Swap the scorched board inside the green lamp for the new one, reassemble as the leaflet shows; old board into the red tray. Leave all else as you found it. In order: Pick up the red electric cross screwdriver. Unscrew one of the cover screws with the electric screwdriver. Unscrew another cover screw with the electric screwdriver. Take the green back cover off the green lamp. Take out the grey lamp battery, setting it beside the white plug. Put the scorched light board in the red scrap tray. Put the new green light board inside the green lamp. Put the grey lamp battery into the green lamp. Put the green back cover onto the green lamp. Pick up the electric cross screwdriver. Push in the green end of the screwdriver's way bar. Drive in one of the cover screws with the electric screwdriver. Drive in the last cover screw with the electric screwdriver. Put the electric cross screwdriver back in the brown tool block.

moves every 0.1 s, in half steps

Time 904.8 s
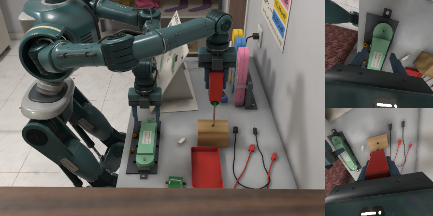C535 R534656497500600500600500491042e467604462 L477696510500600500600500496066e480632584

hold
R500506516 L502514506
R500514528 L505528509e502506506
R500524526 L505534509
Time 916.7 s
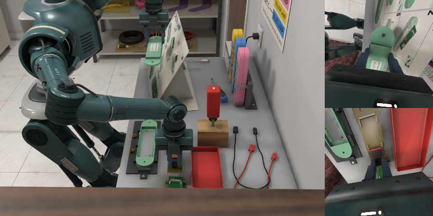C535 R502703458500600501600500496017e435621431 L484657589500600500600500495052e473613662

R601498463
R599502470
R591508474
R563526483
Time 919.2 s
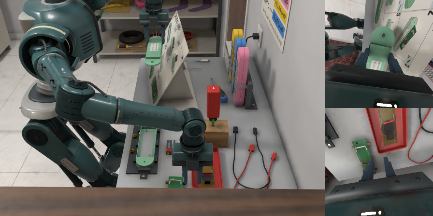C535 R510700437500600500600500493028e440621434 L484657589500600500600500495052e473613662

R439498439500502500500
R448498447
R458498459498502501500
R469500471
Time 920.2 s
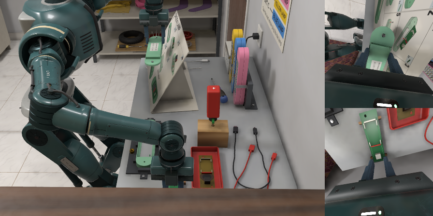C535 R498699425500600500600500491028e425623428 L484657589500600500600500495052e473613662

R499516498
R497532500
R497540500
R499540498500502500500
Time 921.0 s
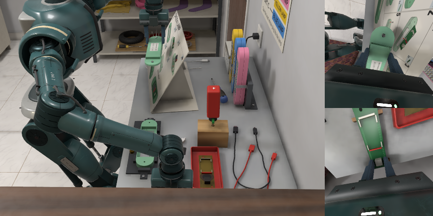C535 R497711425500600500600500491028e428625429 L484657589500600500600500495052e473613662

hold
R500500500500500500472
hold
hold
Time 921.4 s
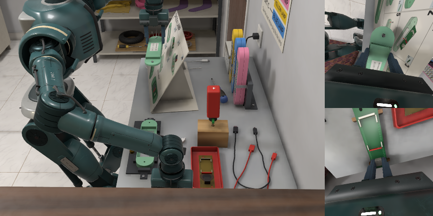C535 R497711425500600500600500491018e428625429 L484657589500600500600500495052e473613662

hold
hold
hold
R500490500
R498480501
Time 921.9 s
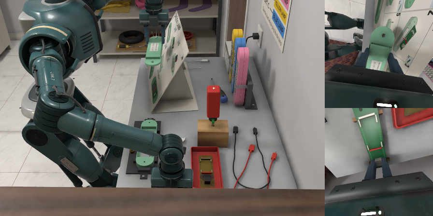C535 R497709425500600500600500491017e428625429 L484657589500600500600500495052e473613662

R497470505
R494466515
R485476542
R475492568500498500500
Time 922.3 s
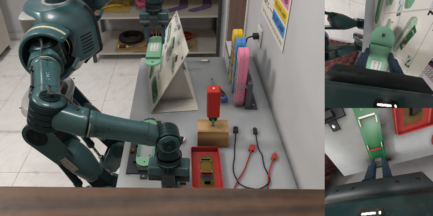C535 R495704429500600500600500491017e424624428 L484657589500600500600500495052e473613662

R469502583
R465504588501498502500
R465504591501498502500e493496501
R465502591500498500500e498494501
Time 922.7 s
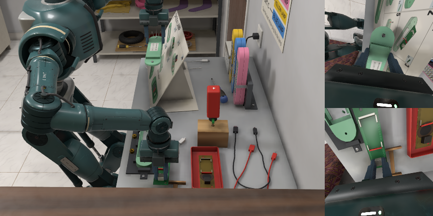C535 R488705450500600500600500492017e421624427 L484657589500600500600500495052e473613662

R465502591500498500500e506496501
R465502591501498502500
R465504591501496502500
R467504590
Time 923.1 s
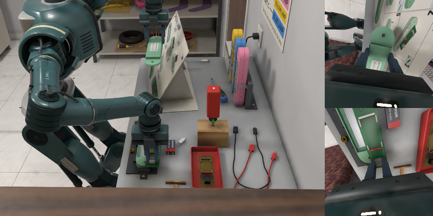C535 R480705470500600499600500495017e424624427 L484657589500600500600500495052e473613662

R469502580
R475500568
R480502552e529492510
R487502536500498500500
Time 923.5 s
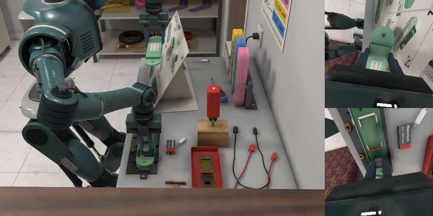C535 R476705483500600500600500495017e430623429 L484657589500600500600500495052e473613662

R494500518
hold
hold
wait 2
R500504500
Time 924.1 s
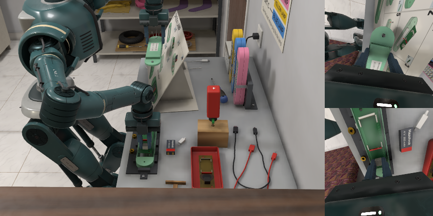C535 R475705485500600500600500496017e432623430 L484657589500600500600500495052e473613662

R500508500
R500512500
R500516500
R500518500
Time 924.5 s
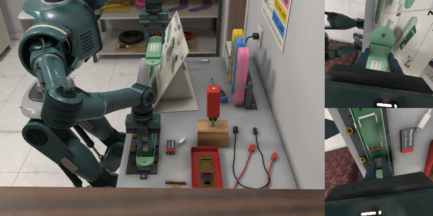C535 R475707485500600500600500496017e433623430 L484657589500600500600500495052e473613662

R500516500
R500510500
hold
hold
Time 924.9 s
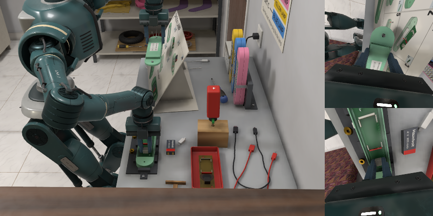C535 R475710485500600500600500496017e433624430 L484657589500600500600500495052e473613662

R500502500500500500511
hold
hold
hold
R500498500
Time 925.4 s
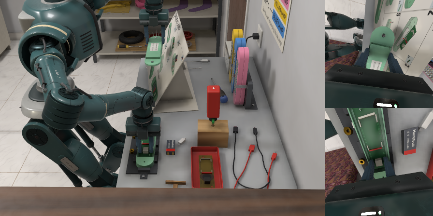C535 R475710485500600500600500496028e433624430 L484657589500600500600500495052e473613662

R500488500
R503476500
R511472504
R523474507500500500514
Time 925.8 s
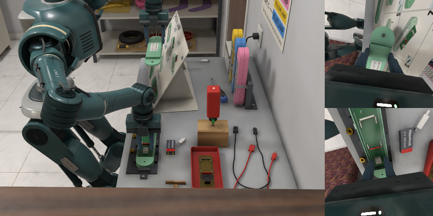C535 R476706485500600500600500495028e433623430 L484657589500600500600500495052e473613662

R548482516
R567494524
R571500525
R565500525e560488537
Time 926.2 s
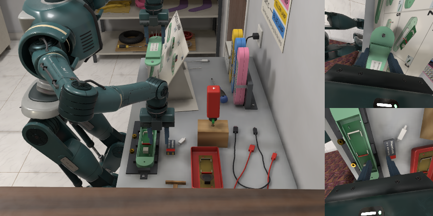C535 R488704489500600500600500496042e443622435 L484657589500600500600500495052e473613662

R550498519e542490528
R536498513
R517500505
R506500501
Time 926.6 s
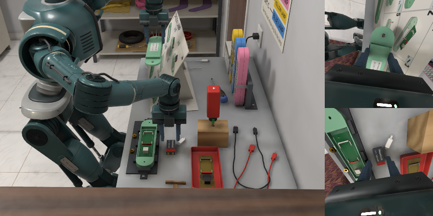C535 R496704492500600500600500496042e450621440 L484657589500600500600500495052e473613662

hold
hold
hold
R500518500
R500536500500502500500
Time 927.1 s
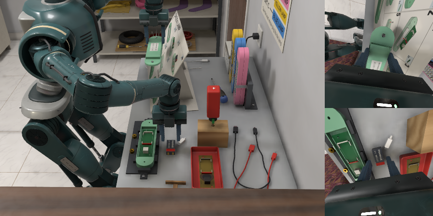C535 R497705492500600500600500496042e450621440 L484657589500600500600500495052e473613662

R500540500
R503532500
hold
R500506500
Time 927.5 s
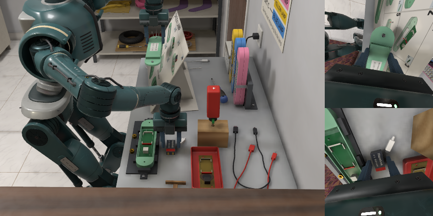C535 R497712492500600500600500495042e452624441 L484657589500600500600500495052e473613662

R500500500
R500500500500500500460
R500500500500500500460
R500500500500500500461
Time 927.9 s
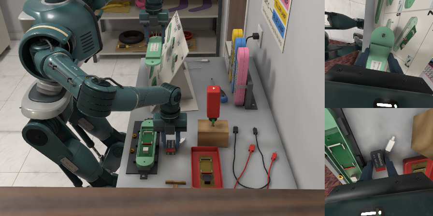C535 R497712492500600500600500495030e452624441 L484657589500600500600500495052e473613662

hold
hold
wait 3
R500490500
R500480500
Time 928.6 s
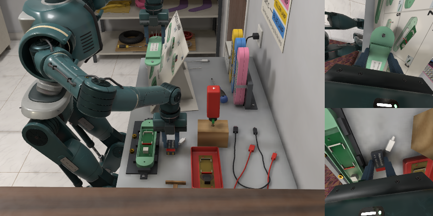C535 R497711492500600500600500495029e452624441 L484657589500600500600500495052e473613662

R497466502
R485458507
R458466518
R431482532
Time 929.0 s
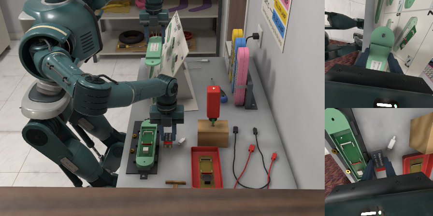C535 R493704494500600500600500495029e449622439 L484657589500600500600500495052e473613662

R423496538500498500500e492496496
R428504534e497498500
R445508523
R462510517
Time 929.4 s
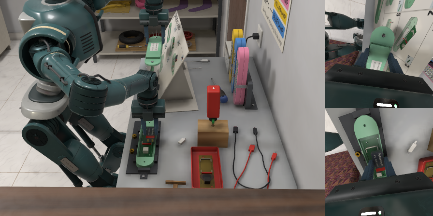C535 R478704501501600500600499496029e447621438 L484657589500600500600500495052e473613662

R481508508
hold
R500500500
hold
hold
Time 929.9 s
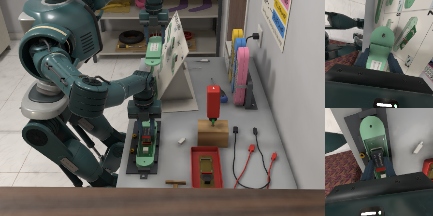C535 R476705502500600500600500496029e447622438 L484657589500600500600500495052e473613662

R500504500
R498508501
R498512501
R500512500
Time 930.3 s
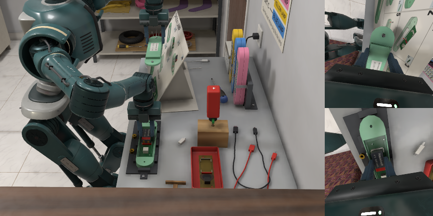C535 R475707502500600500600500496029e448623438 L484657589500600500600500495052e473613662

R502508499
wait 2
R500504500
R500500500
hold
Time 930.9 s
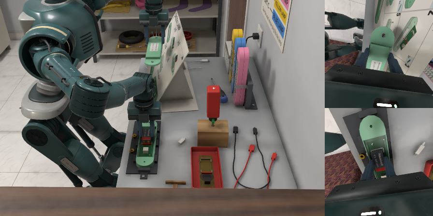C535 R475707502500600500600500496029e448623438 L484657589500600500600500495052e473613662

R501500502
R501504502
R500506500
R500508500
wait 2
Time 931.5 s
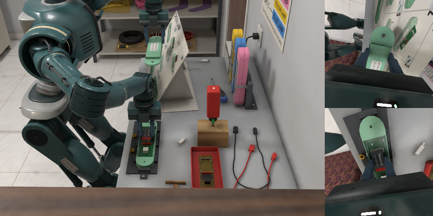C535 R476707502500600500600500496029e448623438 L484657589500600500600500495052e473613662

R500504500
R500500500
R499500498
R500500497
R500504497
R500506500
